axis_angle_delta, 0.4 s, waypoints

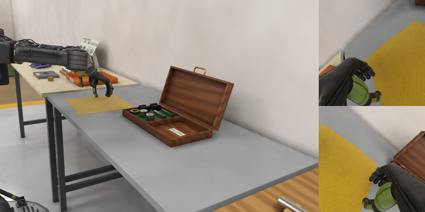R 553 -70 89, -1 0 -100, 100 -4 -1, 45, tips 15 18 124, 21 77 125, 4 78 125, -12 77 122, -27 78 109. L 561 173 90, -1 0 -100, -100 4 1, 40, tips 15 -19 124, 21 -74 125, 4 -74 125, -12 -75 122, -27 -77 109. Base. Camera -63 -1556 522, 53 79 -29, 84 -55 4

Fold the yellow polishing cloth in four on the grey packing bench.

right position: 1.4 0.1 -2.7; rotation: -0.25 -0.67 0.69 0.6; gripper: 4.0; thumb: 0.0 0.2 0.0; index: 0.0 -0.2 0.0; middle: 0.0 -0.3 0.0; ring: 0.0 -0.2 0.0; little: 0.1 -0.1 0.0
left position: 1.5 0.3 -2.8; rotation: 0.11 -0.89 0.45 0.2; thumb: 0.0 0.0 0.0; index: 0.0 0.0 0.0; middle: 0.0 0.0 0.0; ring: 0.0 0.0 0.0; little: 0.0 0.0 0.0
base: 0.0 0.0 0.0
